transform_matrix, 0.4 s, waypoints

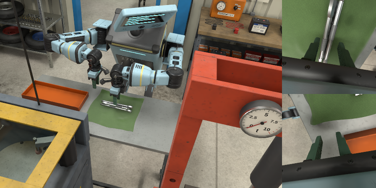R 384 -170 72, 0 0 -100, 100 0 0, 34. L 466 -3 62, 0 0 -100, -100 0 0, 44. Base. Camera 1513 352 1072, -74 -15 -65, -26 96 8
right matrix: -0.002 1.000 -0.005 0.384 1.000 0.002 0.002 -0.170 0.002 -0.005 -1.000 0.072; gripper: 0.034
left matrix: 0.004 -1.000 0.001 0.466 -1.000 -0.004 -0.002 -0.003 0.002 -0.001 -1.000 0.062; gripper: 0.044
base: 0.000 0.000 0.000

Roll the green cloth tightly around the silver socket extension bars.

right matrix: -0.002 1.000 -0.005 0.363 1.000 0.002 0.002 -0.107 0.002 -0.005 -1.000 0.048
left matrix: -0.004 -1.000 -0.007 0.363 -1.000 0.004 -0.003 0.097 0.003 0.007 -1.000 0.051
